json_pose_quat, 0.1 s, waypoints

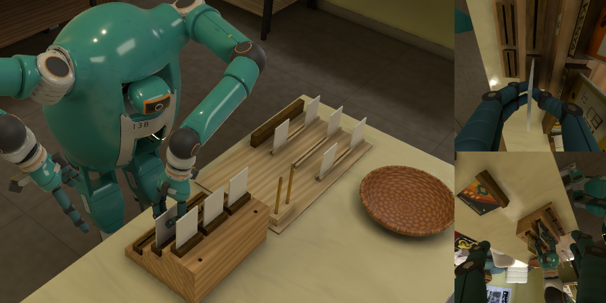R 379 -391 1094, 22 42 -88, -89 45 -1, 126, tips 0 -75 146, 12 74 147, -12 74 147. L 417 -180 917, -4 -21 -98, 99 8 -6, 0, tips 0 9 144, 12 -6 146, -12 -6 146. Base. Camera 1231 -852 2025, -52 56 -64, 70 71 5
{"right": {"position": [0.379, -0.391, 1.094], "rotation": [0.212, -0.511, 0.824, 0.125], "gripper": 0.126, "thumb": [0.000, -0.075, 0.146], "index": [0.012, 0.074, 0.147], "middle": [-0.012, 0.074, 0.147]}, "left": {"position": [0.417, -0.180, 0.917], "rotation": [0.053, 0.670, 0.735, -0.091], "gripper": 0.000, "thumb": [0.000, 0.009, 0.144], "index": [0.012, -0.006, 0.146], "middle": [-0.012, -0.006, 0.146]}, "base": [0.000, 0.000, 0.000]}

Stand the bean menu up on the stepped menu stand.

{"right": {"position": [0.379, -0.390, 1.094], "rotation": [0.210, -0.506, 0.827, 0.122]}, "left": {"position": [0.416, -0.180, 0.910], "rotation": [0.056, 0.671, 0.734, -0.089], "gripper": 0.001, "thumb": [0.000, -0.013, 0.131], "index": [0.012, 0.011, 0.137], "middle": [-0.012, 0.011, 0.137]}, "base": [0.000, 0.000, 0.001]}
